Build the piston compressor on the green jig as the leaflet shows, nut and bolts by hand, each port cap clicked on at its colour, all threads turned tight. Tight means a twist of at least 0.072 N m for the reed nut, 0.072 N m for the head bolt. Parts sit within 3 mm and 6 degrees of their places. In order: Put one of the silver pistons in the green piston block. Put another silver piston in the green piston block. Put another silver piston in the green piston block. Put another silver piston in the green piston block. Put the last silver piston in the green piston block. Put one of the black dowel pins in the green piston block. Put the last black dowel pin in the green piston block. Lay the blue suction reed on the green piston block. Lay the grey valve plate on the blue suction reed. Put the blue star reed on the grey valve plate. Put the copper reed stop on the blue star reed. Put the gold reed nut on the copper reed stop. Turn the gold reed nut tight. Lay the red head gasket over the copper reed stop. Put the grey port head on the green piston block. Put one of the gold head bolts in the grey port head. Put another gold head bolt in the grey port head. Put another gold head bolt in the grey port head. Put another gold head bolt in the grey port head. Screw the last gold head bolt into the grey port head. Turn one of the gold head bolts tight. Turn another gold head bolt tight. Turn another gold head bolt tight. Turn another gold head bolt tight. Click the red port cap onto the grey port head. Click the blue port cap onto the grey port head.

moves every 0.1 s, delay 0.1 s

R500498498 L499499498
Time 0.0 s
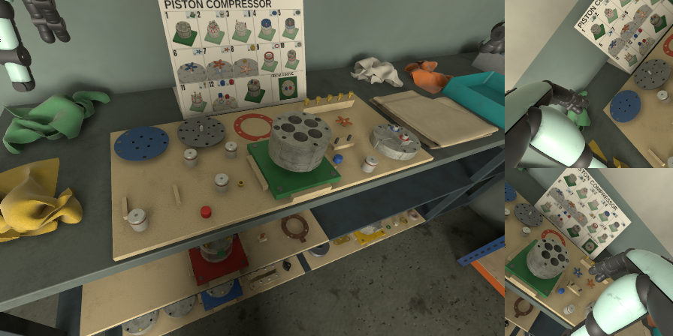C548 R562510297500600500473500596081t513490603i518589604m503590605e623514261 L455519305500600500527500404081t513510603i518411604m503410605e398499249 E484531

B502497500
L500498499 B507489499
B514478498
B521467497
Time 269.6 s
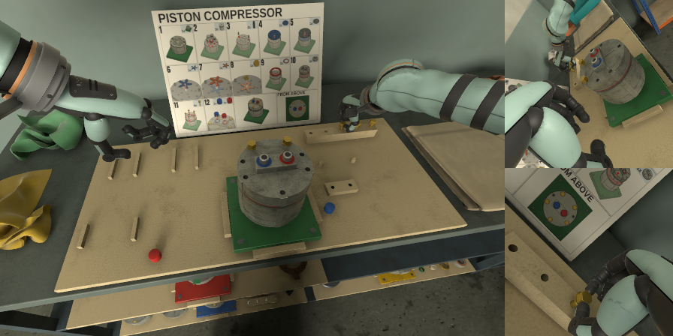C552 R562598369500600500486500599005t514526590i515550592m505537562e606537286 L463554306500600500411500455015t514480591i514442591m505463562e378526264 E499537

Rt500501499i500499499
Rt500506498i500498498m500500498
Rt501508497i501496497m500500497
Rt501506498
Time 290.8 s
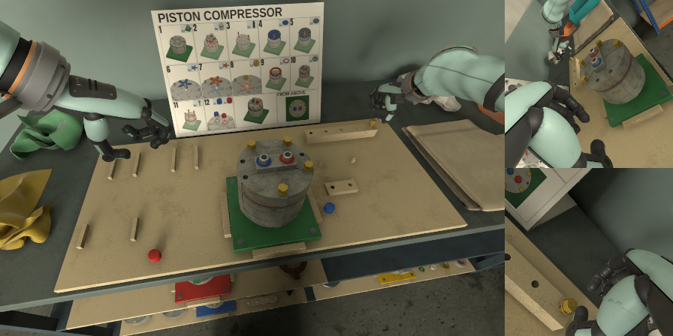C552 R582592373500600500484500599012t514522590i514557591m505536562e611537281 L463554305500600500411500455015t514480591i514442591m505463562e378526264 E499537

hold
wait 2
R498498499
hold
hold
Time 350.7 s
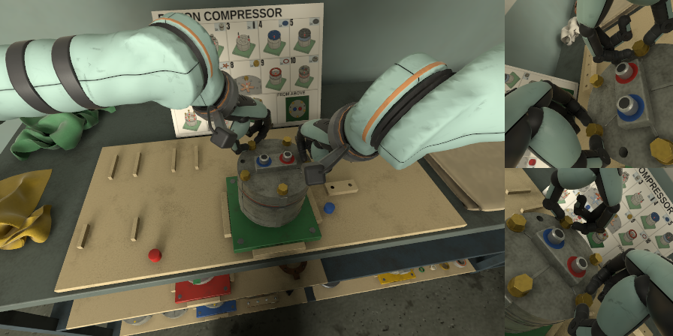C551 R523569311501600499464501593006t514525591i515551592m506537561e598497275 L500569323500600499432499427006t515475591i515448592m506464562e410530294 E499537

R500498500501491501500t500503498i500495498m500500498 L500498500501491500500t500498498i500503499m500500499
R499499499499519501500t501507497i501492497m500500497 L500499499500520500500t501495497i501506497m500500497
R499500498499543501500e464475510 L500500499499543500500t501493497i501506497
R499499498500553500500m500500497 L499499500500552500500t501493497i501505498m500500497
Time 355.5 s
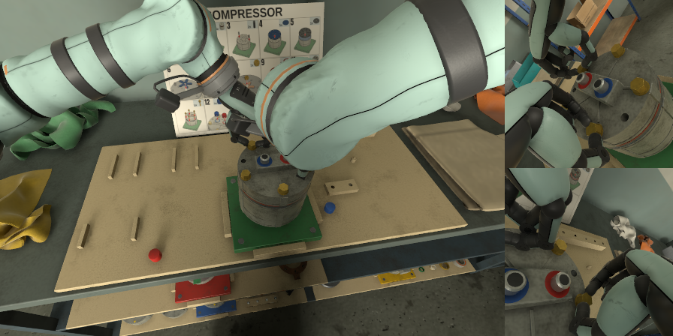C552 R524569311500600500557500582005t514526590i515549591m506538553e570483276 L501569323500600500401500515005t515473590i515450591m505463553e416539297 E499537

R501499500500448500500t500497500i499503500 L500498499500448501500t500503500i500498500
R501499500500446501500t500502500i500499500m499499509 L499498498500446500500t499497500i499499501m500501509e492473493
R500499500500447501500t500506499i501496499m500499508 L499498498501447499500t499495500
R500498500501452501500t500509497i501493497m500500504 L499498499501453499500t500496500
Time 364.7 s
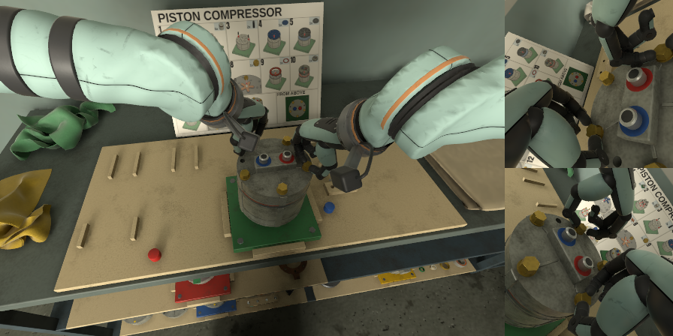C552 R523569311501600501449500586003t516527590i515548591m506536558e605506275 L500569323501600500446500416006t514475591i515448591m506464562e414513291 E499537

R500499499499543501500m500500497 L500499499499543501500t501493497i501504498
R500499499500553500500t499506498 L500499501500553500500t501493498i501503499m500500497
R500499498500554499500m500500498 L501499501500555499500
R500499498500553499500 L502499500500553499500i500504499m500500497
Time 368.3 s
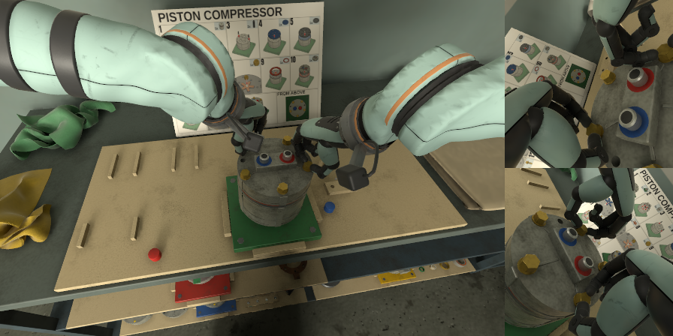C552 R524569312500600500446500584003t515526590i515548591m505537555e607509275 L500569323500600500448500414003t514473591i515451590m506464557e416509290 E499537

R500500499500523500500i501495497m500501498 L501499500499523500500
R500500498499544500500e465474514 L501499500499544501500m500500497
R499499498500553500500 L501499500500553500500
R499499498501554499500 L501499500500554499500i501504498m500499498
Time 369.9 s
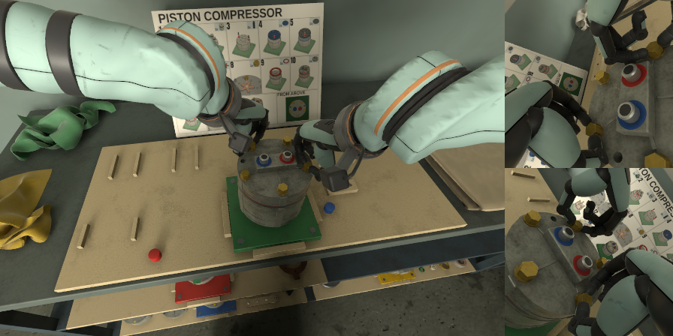C552 R523569311501600500449500586003t515526590i516548591m505537559e606508276 L500569323501600500445500416005t514473591i515449591m505463561e415508289 E499537

R500499499500519501500t500506498m500500497 L500499500500519501500
R500500499500543501500i501494498 L501499500500543501500t502493497i501504499m500500497
R499499499500552500500m500500497e451466515 L501499500500553500500m500500497
R500499498500554499500 L501499500500555500500t501493497
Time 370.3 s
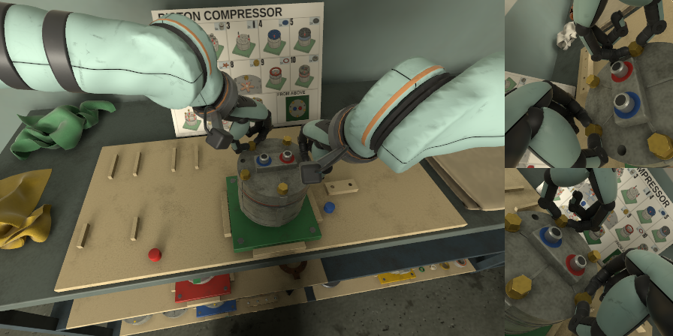C552 R524569311500600499498501600003t515527590i516548591m505537556e595500280 L500569323499600500411499454003t515473591i516451591m505464557e411517290 E499537

R500499498500553499500 L502499500500554500500m500500497
R500499498500549499500t500505498i500495497 L502499499499549499500t500495498i500504498m500500498
R500498498501532499500t500502499i500498499 L502499498499532498500t500498499i500501499m500500501
R500498499501510499500t500499500i500501500m500500501 L501499499500511499500t500501500i500500499
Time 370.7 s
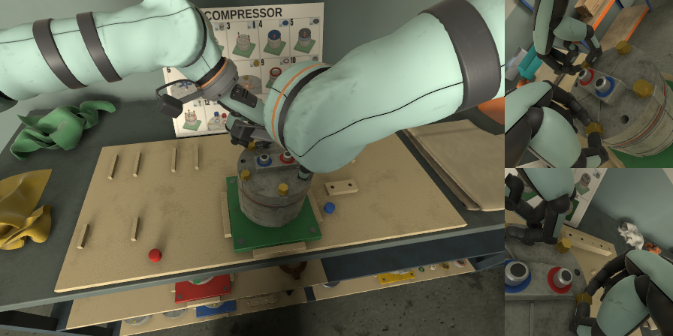C552 R524569311500600500558500582003t514527590i515548591m505536554e576489280 L501569323500600500401500515003t515472590i516450591m505464555e414528295 E499537

R500499500500481500500t500498500 L501498499500482501500t500502500i500499500
R500499500500457500500t500498500i500502500 L500498500500457501500t500503500i500498500
R501499499500447500500t500497500i500503500 L500499499501447500500t500503500i500498500
R501499500500446500500t501500501i500499500m500500507 L499498498501446500500t500496500i500499501m500500506
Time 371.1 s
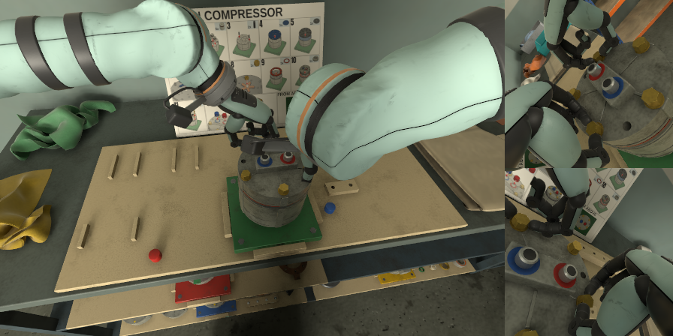C552 R524569311501600499513500599007t514524590i515551592m505536555e590496280 L501570323499600500405499467007t515475590i516448591m505464557e411520291 E499537

R501499500500447501500t501504500i501496499 L499497498500448499500i499499501
R500498500500452501500t501507498i501493497m500501503 L499498499501452499500t500500499
R500498501501469501500t501507497i501493497m500500497 L500498499501469500500t500498498i500502499m500499500e518477497
R500498500501490501500m500500497 L500498500501491500500t501495497i501505498m500500497
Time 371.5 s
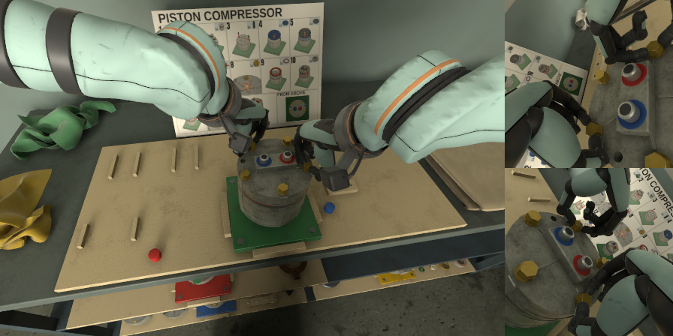C551 R524569311501600500452501588004t515526590i516548591m505537560e605507277 L500569323500600500443500418006t514474591i515447592m505464562e415508289 E499537

R500499499500518501500t500506497m500500497 L500499500500519501500t501493497i501506497
R500499499499543501500t499507498i501493497m500500497 L500499499500543501500m500500497
R499499498499553500500t499506498 L500499500500553500500t501493498i501504499m500500497
R499499498500554499500m500500497 L501499501500554499500
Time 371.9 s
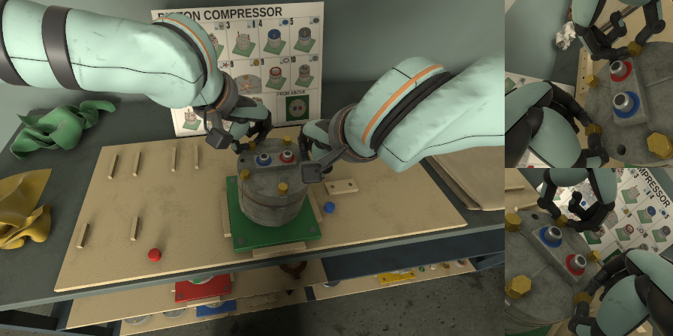C552 R524569311500600499498501600003t515527590i515548592m506536556e595501280 L500569323498600500411499454003t515473590i515451590m505463558e411515290 E499537

R500499498501553499500 L502499500500553499500m500500497
R500498498501548499500t501505498i501495497 L502499499499549499500t500495498i500503499
R500498498500531499500t500502499i500498499m500500501 L502499499499532499500t500499499i500501499m500500501
R500498499500510499500t500499500i500501500 L501499499500510499500t500501500i500500499
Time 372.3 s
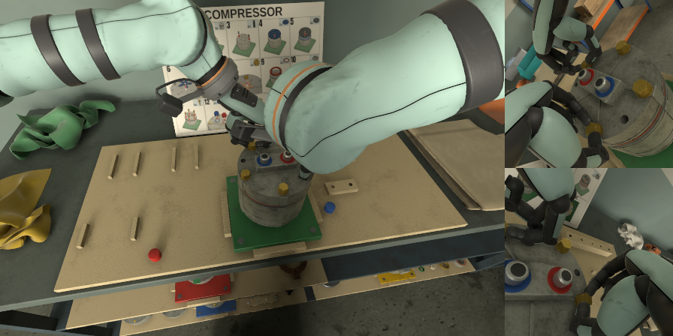C552 R524569311500600500557500582003t514527590i515548592m506537554e577490281 L501569323499600500401499516003t516472590i516450591m505463556e414526294 E499537

R500499499500482500500t500498500i500501500 L501499499500482500500t500502500i500499500
R500499500500457500500t500498500i500502500 L500499500500458500500t500502500i500498500
R501499500500447500500t500497500i500503500 L499498499501447500500t500502500
R501499500500446501500t501500500i500499499m500500507 L499498498501446500500t499496500i499499501m500500505e502453485
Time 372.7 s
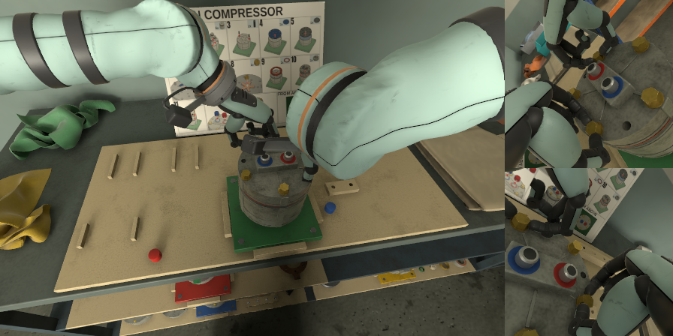C552 R524569311501600499523500597006t514524590i515550592m506537555e584493281 L501569323499600500403499478006t516474590i516449591m505464557e412523292 E499537

R500499500500447501500t501503499i501496498 L500497498500448499500t499495500i499499501
R500498500501452501500t501507498i501493497m500500503 L499497499500452499500t499499500
R500498500501469501500t501508497i501493497m500500498 L499498499501469500500t501497498i500503499m500499500
R500499500500490501500 L500498500501490501500t501495497i501506498m500500497
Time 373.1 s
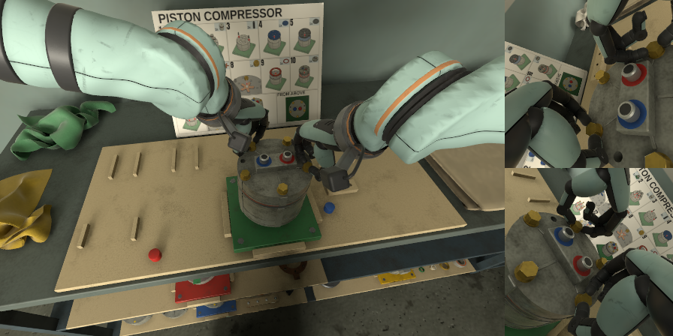C551 R523569312501600500452500588004t515526590i516548591m506536560e605509277 L500569323501600499442500418006t514474591i515447592m505464562e416505288 E499537

R500499499499519501500t500506498m500500497 L501499500500519501500t501493497i501506497
R500500499499543501500m500500497e468476513 L501499499500543500500t501492497i501505498m500500497
R499500499500553500500 L500499500500553499500m500500497
R499499498500554499500m500500497 L501499500500555500500
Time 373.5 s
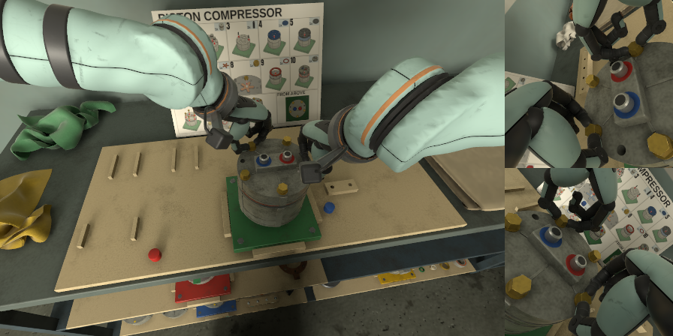C551 R524569311500600499498501600003t514526590i515548591m506536556e595501280 L500569323499600499411499454003t514472590i515451591m505463558e412513290 E499537

R500499498500553499500 L502499500500553499500m500500497
R500499498501549499500t501504499i501495498 L502499499500549498500t501495498
R500498498501532499500t500501499i500498499m500500501 L502499499500532499500t500498499i500501499m500500501
R500498499500510499500t500499500i500501500 L502499499500510500500t500501500i500499500
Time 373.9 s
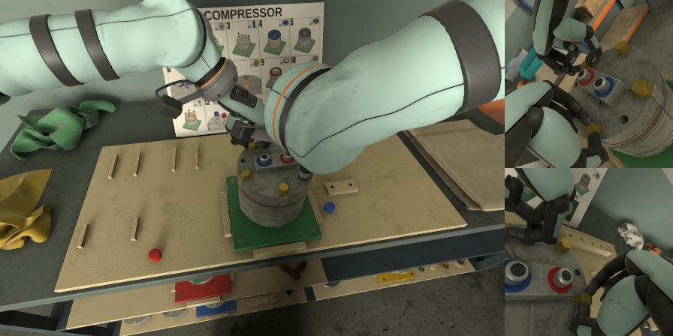C552 R524569311500600500558500582003t514526590i515548591m506536554e577490281 L501569323500600500401500516003t515472591i515450591m505463555e414526294 E499537

R500499499500481500500t500498500i500501500 L501499499500482500500t499502500
R500499500500457500500t500497500i500502500 L500498500500457500500t500502500i500498500
R501499500500448500500t500497500i500503499 L499498499500447500500t500502500i500498500e491459484
R501499499500446500500t501503501i499500500m500500507 L499498498500447500500t500496500i499499501m500500505
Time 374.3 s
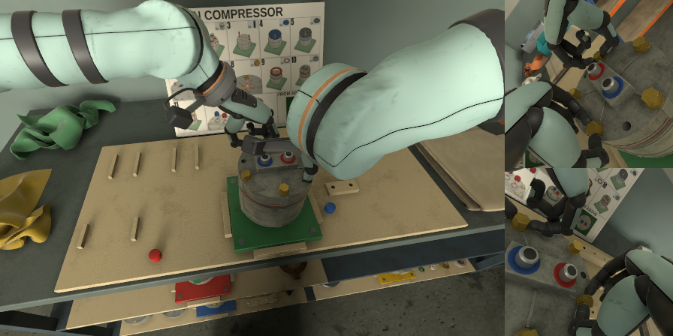C552 R524569311501600499513501599008t514523590i515551591m506536555e590498281 L501570323499600500406499467006t515475591i515448591m505464557e411516290 E499537

R500499499500447501500t501500500i500500501 L499498498500448500500t500494500
R500499500500452501500t500502499i500497499m500500505 L499498499501452500500t500499499
R500498501501469501500t500504498i501494497m500501499 L500497500502469500500t501497498i501503499m500499500
R500498501501487502500t500504500i501495500m499501501 L500498500501487500500t501495496i501505497m500500497
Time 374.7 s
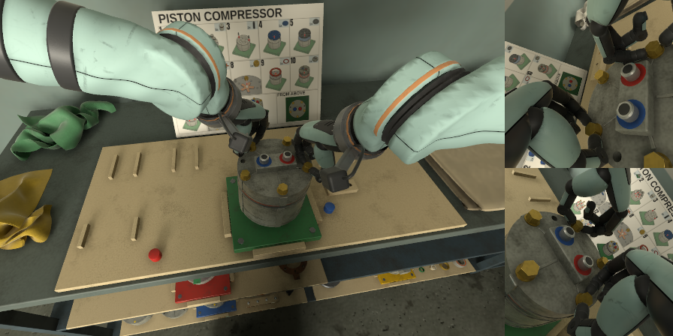C551 R523569312501600500449500586004t515526589i515549591m506536561e606510276 L500569324500600500445500416006t514474591i515448592m505464562e418502287 E499537

R499499500500496501500t500499501i500501501 L499499500500496500500t501493497i501506497
Rt500501500i500499500m500500501 Lt501492497m500500497
Rt500505498i500497497m500500497 Lm500500497
Rt501507498i501495497m500500497 Li501504499
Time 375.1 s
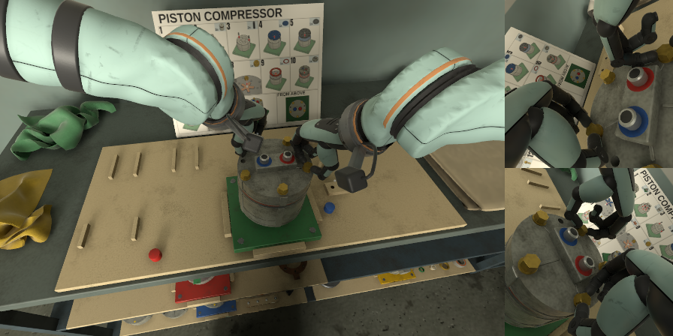C551 R524569312500600501446500584005t515525590i515549591m505537562e608511276 L500570323501600500448500414003t514473590i515451590m505463558e419501287 E499537

R500499499500503500500m500500497 L500498500500504501500m500500497
R500499499499522500500t501507498i501494498m500500497 L501499500500522501500
R500499498499542500500 L501499500500542501500m500500498
R499499498500551500500m500500497 L501499500500552500500m500500498
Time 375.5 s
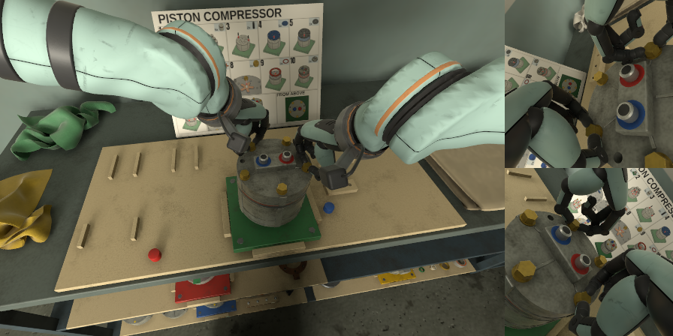C551 R524570312500600499467501595003t515527590i516548591m505537558e605509277 L500570323499600499430499429003t514473591i516451591m505463555e416504287 E499537

R499499498501553499500 L501499500500554499500m500499498
R500499498501553499500m500500498 L501499500500553499500
R500499498500549499500t501505498i501495498m500500498 L502499499499550499500t501494497i500503498
R500498499500533499500t500502499i500498499m500500499 L502499499499534499500t500498499i500502499
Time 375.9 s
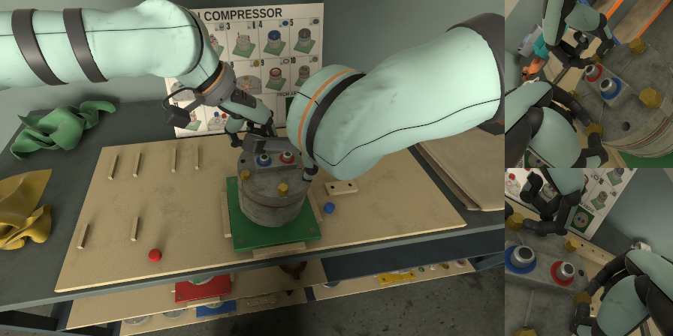C551 R524570311499600500544501590003t514527590i515548592m505537555e584495282 L501569323499600500400499500003t515472590i516450591m505462553e412521292 E499537

Rt500499500i500501500m500500501 Lt499501500i500501500m500501501
R500499500500484499500t500498500i499503500m500500502 L501499499500484500500t499503500i500498500e493490495
R500499500500459500500t500497500 L500499499500459500500t499504500i500497500
R500498499500448501500t500497500i500504500 L499498499501448500500t500504500i500496500
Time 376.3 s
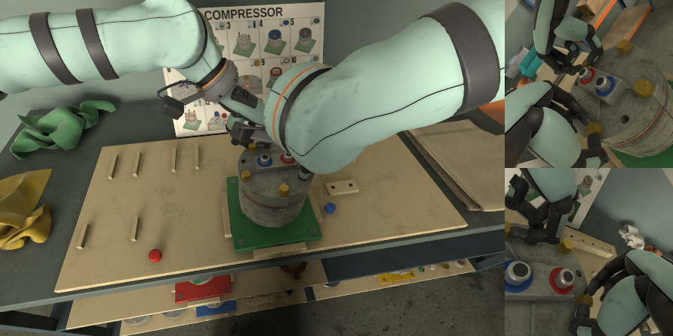C552 R524569311500600499535501594006t514525590i515550592m505537556e584495282 L501570323499600500401499490006t514474590i516449591m505463554e413520292 E499537

R501498499501446501500t500502500i500497500m500500506 L499498499501446500500t500498500i499499501m500500509
R501499500501447501500t501505500i501495500 L499497498500448500500t500496500i499499501
R500499501501450500500m500500505e541528484 L499497498500451500500
R500499501501467501500t500500499i500499499 L499498499501467500500t501499499i500502499m500499502
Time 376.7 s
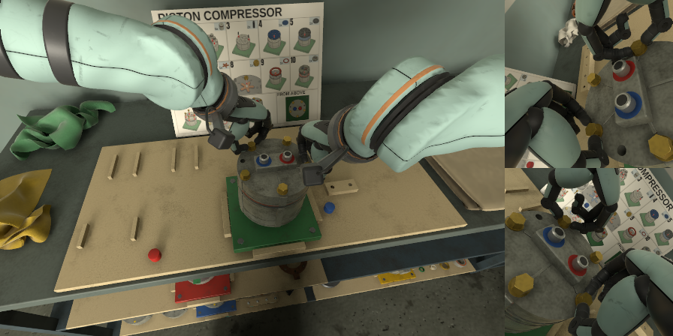C552 R524569311501600499466501594004t514526591i515549592m505537561e601507279 L500570323500600499431499428006t514474591i515447592m506464561e414505287 E499537

Rt500502499i500497498m500500499 Lt501497498i501504498m500500498
R499499499500515501500t500505497i501495496m500500497 L500499500501515500500t501494497i501507497
R499499498499539500500t500506497i501494496 L500499500500539500500i501505498m500500497
R499498498499549500500i501494497m500500497 L500499500500550500500t501493497i501504498m500500497
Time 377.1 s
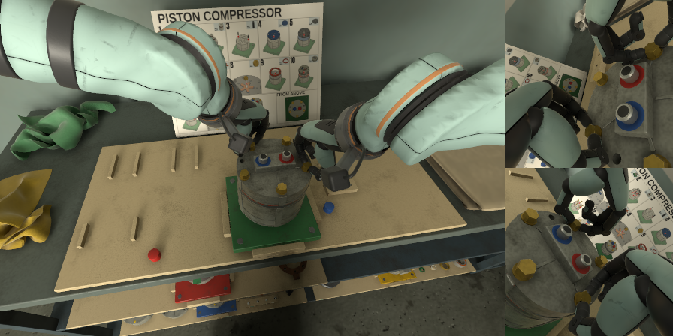C551 R524570311500600500466500594003t515527590i515548591m505537560e605510277 L500570323499600499431499427004t514473590i515451590m506464560e417501286 E499537

R499498498500552499500t501506498i501493497m500500497 L500498500500552500500i501504499
R499498498501552499500 L501498500500552499500m500500497
R499498498501550499500m500500498 L502499499500551499500t500494498
R499498498501537499500t501503499i501497499m500500499 L501499499499537498500t500497499i500502499m500500499
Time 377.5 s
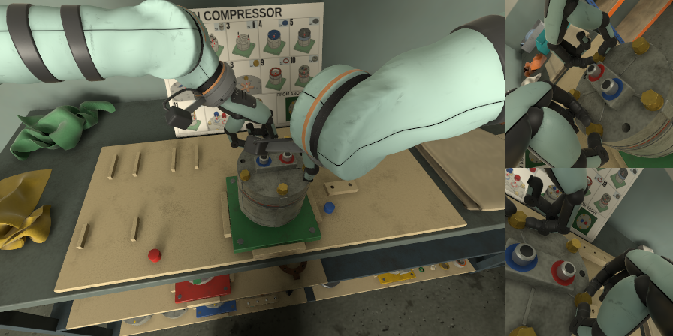C552 R524570311499600499541501591003t514526590i515548591m505537557e585496282 L501569323499600500400499497003t515472590i516451591m506463557e412518292 E499537

R499498498501517499500t500500499i500501500m500500501 L501499499499518499500t500501500i500500499m500500502
R499498499500489499500t500499500 L501499499500490500500t500502500i500499499m500500502e497493497
R499498500499463500500t500498500i500502499 L500499500500463500500t500502500i500498500
R500498500500450500500t500497500i500502499m500500501 L499498499500450500500t500502500i500498500
